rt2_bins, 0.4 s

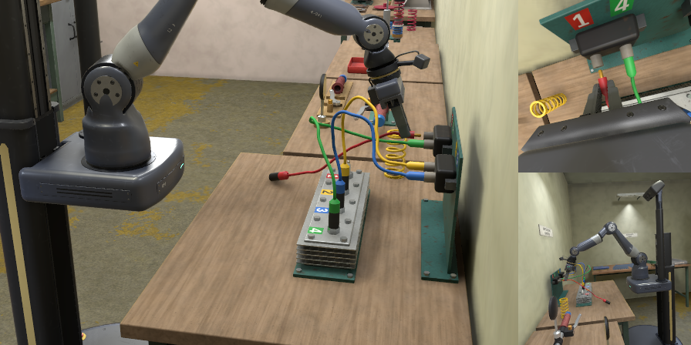R 679 98 191, 37 0 -93, 0 -100 0, 14. Base. Camera 673 -1360 659, -20 91 -37, 98 21 0

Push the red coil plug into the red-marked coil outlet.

0 146 128 127 128 126 128 255 128 128 128
